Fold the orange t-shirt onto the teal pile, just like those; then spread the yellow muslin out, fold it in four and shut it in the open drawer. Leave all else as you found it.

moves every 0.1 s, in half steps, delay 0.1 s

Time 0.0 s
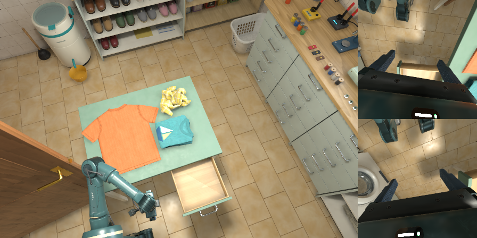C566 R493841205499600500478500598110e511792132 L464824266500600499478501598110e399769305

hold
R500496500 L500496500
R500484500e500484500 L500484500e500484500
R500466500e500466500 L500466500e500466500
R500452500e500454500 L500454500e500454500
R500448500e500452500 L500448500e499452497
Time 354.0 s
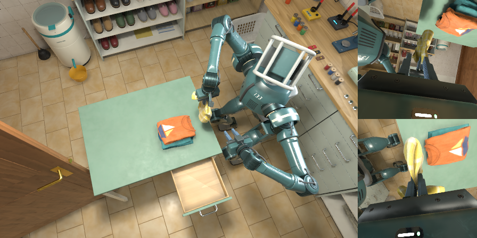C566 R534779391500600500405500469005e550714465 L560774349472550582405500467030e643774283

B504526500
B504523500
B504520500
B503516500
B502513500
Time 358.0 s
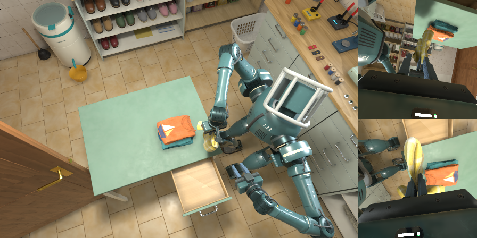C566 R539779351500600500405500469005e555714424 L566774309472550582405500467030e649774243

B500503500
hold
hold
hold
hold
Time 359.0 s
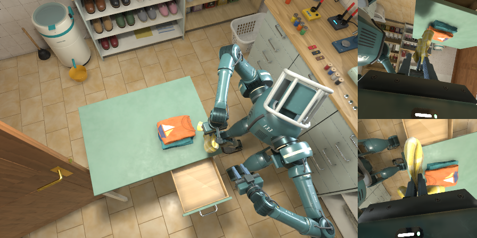C566 R539779350500600500405500469005e555714424 L566774309472550582405500467030e649774242

hold
hold
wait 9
R500500500494500499500 L495498502500500500506
R500500500487500495500 L489496504498500499514
R499500502481500493500 L483494507
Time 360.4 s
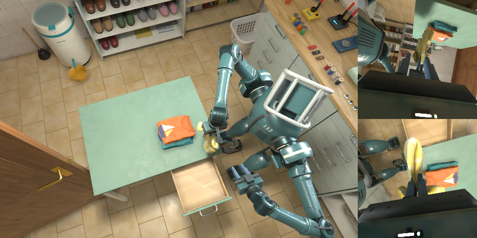C566 R539779350501600495405500469005e554715426 L565774309472550582405500467043e647774242

R499500502479500492500 L480492508496500498511
R500500500477500493500 L478492507
R500500500475500492500 L478492509496502498512
R500500500473500491500 L478492509496502500500
R500498500473500491500 L476492508496500500513
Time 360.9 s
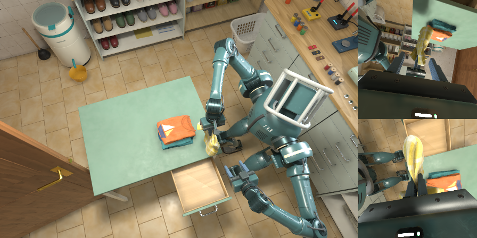C566 R539779350509596473405500469005e550719439 L559772311473553580405500468065e638773241

R500498500473500491500 L476492508496500498500
R500500500473500491500e490524546 L478492509496500498511
R497502501475500492500 L478492509496500498500
R499500502479500494500 L481494506496500498506
R500500500480500495500 L482494504
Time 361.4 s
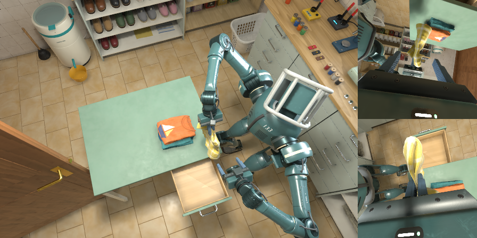C566 R539779351516586452405500469005e547726451 L553770313474557578405500468090e630771241

R500500500485500495500 L487494504
R500500500492500498500
hold
R500498500500500500500
hold
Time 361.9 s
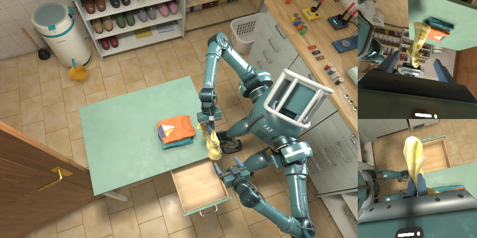C566 R539779350517582446405500469005e546729454 L552769314474557578405500468090e627770242

R500500500 L499500502498500499500
L500500500
hold
hold
hold
L496508512
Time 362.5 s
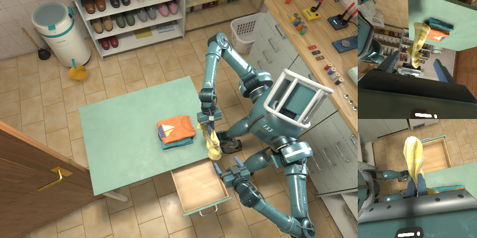C566 R539779350518582446405500469005e546729454 L552769314474558578405500468090e627770242

L491516522500500500497
L489522530
L489524535500500500496
L487528538
L486530540
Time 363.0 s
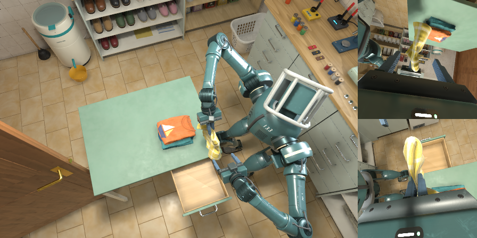C566 R539779350518582446405500469005e546729454 L549774321474558578405500468085e623771242

L485530542
L485528542500500500496
L486528540
L488526537
L491522531
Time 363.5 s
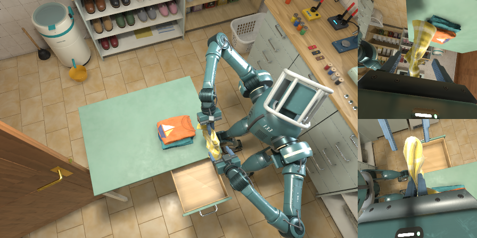C566 R539779350518582446405500469005e546729454 L545782332475558578405500469081e615772244

L492518525
L495510513
hold
hold
L500500500502500501479
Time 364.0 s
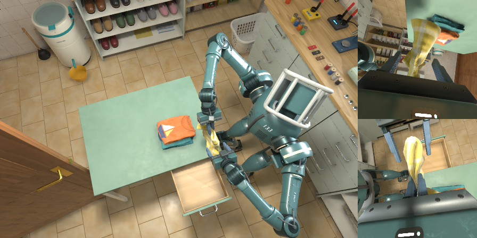C566 R539779350518582446405500469005e546729454 L544785336474558578405500469081e612773245

hold
L500500500500500500500
hold
hold
hold
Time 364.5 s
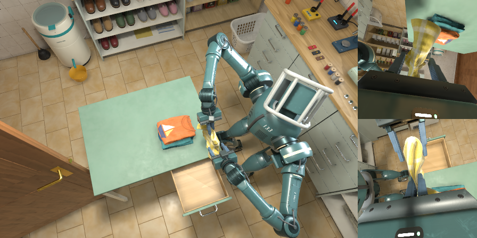C566 R539779350518582446405500469005e546729454 L544785336474557578405500469060e613773245

L500500500500500500480
hold
hold
hold
hold
hold
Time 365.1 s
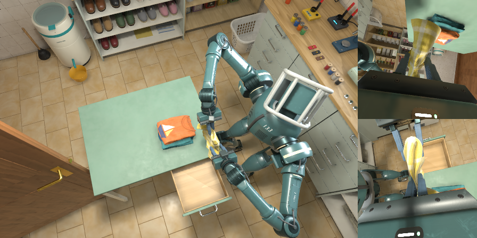C566 R539779350518582446405500469005e546729454 L544785336474557578405500469040e613773245

L500500500500500500486
hold
hold
hold
L500500500500500500490
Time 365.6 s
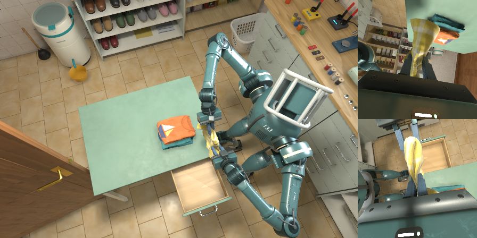C566 R539779350518582446405500469005e546729454 L544785336474557578405500469026e613773245

hold
L500500500500500500497
hold
L500500500500500500493
L500500500500500500493
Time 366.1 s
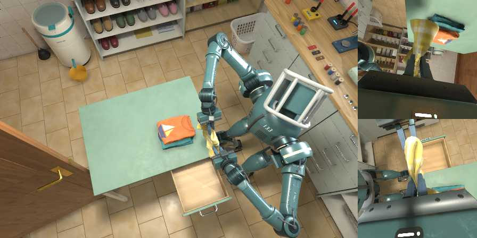C566 R539779350518582446405500469005e546729454 L544785336474557578405500469006e613773245

hold
L500500500500500500495
hold
hold
hold
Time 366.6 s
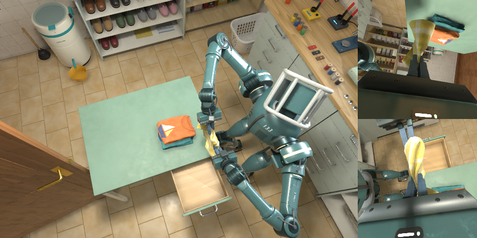C566 R539779350518582446405500469005e546729454 L544785336474557578405500469004e613773245

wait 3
R500502500492500498500 L501498498492500498500
R500506500485500495500 L500498496485500495500
R500510500477500493500 L500498496479500494500
R501514498473500491500 L503496495473500491500
R502514496471500490500 L504496493470500489500e471456517
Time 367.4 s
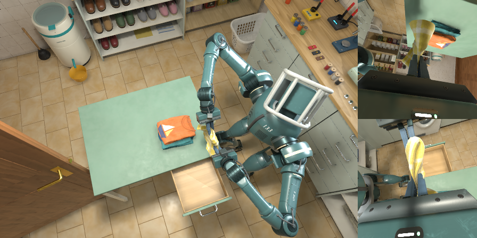C566 R540781350521572434405500469005e543737460 L544784335478569568405500469004e608768247

R500514496469500491500 L502496492467500490500
R501514494467498490500 L502496492469500491500
R504516493468498488500 L503496495470500489500
R503514490470500489500 L504496493470500489500
R502514492469500491500 L504496493469500491500
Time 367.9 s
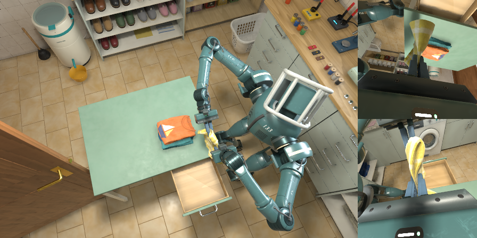C566 R540785348528547416405500469005e539753468 L545783333485588545405500469004e600757253

R505514491469500491500 L502496492469500491500
R503514490470500489500 L501498494470500489500
R503512490475500492500 L503498495475500492500
R501508494482500495515 L502498496482500495500
R502504496 L501498498490500497500
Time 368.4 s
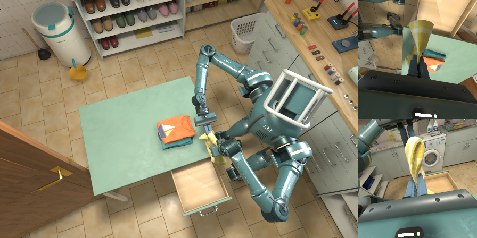C566 R541788346530524408405500469007e537771471 L546782332492597522405500469004e593748260

hold
R500500500
R500500500500500500520
hold
hold
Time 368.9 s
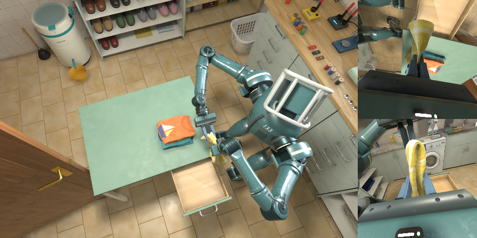C566 R541788346530523407405499469038e537772471 L546782332493598521405500469004e593748261

hold
R501500503
R496496516
R491490531e519494525
R487488543
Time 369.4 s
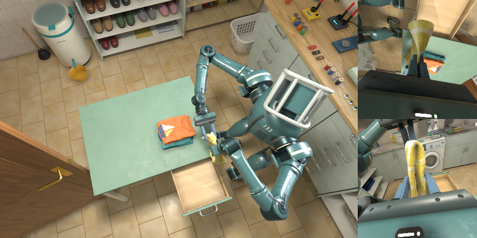C566 R540787349530523407405499469040e539772474 L546782332493598521405500469004e593748261

R485488546 L499500497
R485490546 L496502487498500499500
R485492544503500499500 L489506474496500498500
R486494536509506500500 L484510465493502496500
R486498531517510502500 L481512459490502497500
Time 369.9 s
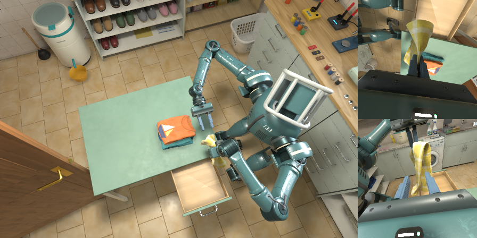C566 R536785361528525408404500471040e547771482 L543783327495598518405500470004e593749260

R487500529521512504500 L480516456490502497500
R486502531522514505500 L476518454490502497500
R486502527522512505500 L475522456488504496500
R486502524523512503500 L473526455487504498500
R485504521521512502500 L472530457489502499500
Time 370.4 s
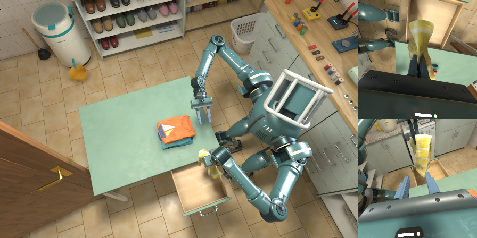C566 R532785368517545412402502482040e552765486 L537789315498600509404500472004e592751260

R486506518521512504500e508476502 L473532460492500498500
R488508514521512504500e505472498 L473534464494500499500
R488508510519512503500 L476536468494502499500
R490510506517510502500 L477536470494502499500
R492510503516510504500 L479534476
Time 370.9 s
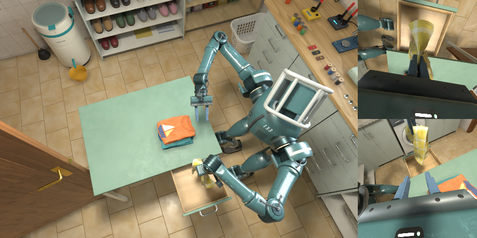C566 R529787372506560420400501493040e553759486 L530798305499600503404500473004e591755259

R493510501514508503500 L480532481496500500500
R493506501513506502500 L485526486496500500500
R494504499506504501500 L490514493
R498502499 L497504496
hold
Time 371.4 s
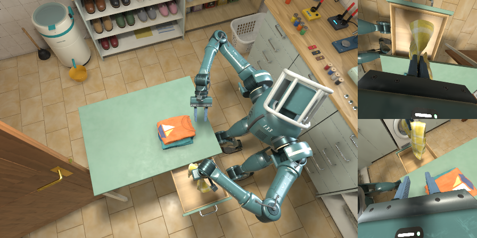C566 R527789372501567426400500498040e552756484 L527804302500600500404500474004e589757259

hold
L500500500
hold
hold
hold
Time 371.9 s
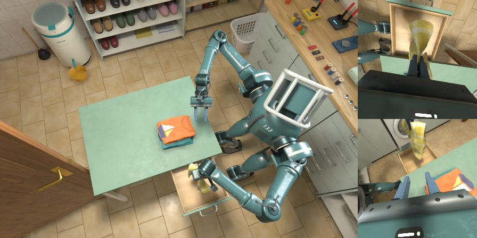C566 R528789372501567425400500498040e552756484 L527804302499600500404500474004e589757259

hold
hold
hold
hold
hold
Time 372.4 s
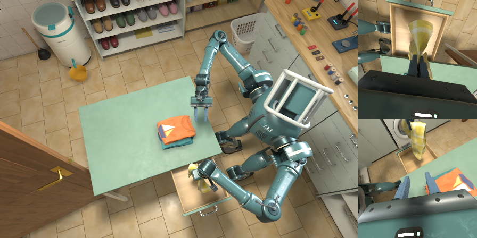C566 R528789372502567425400500498040e552756484 L527804302500600500404500474004e589758259

hold
hold
hold
L499500502500508500500
L499500502500514500500
